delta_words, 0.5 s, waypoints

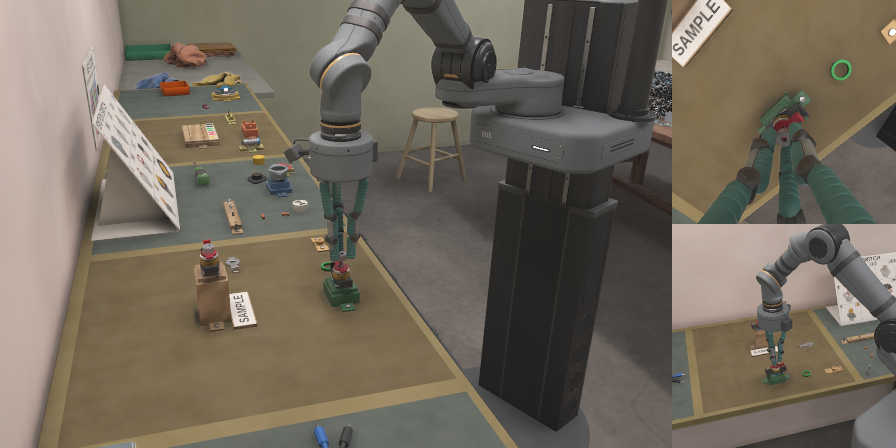R 7 470 972, 0 100 0, -25 0 97, 17. Base. Camera 562, 0 40 92, 100 0 0

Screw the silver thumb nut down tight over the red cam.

R down 13 close 8 B500500500
